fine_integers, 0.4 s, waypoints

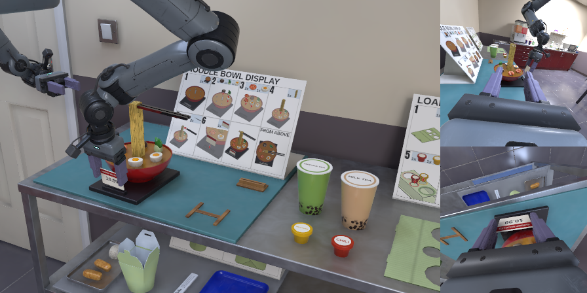R 211 -47 960, 18 12 -98, -27 96 7, 69. L 338 331 1087, 3 -100 0, -100 -3 0, 46. Base. Camera -440 -1045 1556, 67 62 -40, 69 -73 1
21084,-4714,95983,-3957,29107,1425,6888,33786,33129,108677,12302,-11916,12373,4631,0,0,0

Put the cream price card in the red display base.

21079,-4856,95989,-3959,29112,1416,5889,33775,32982,108638,12299,-11909,12380,4631,-378,2988,-215
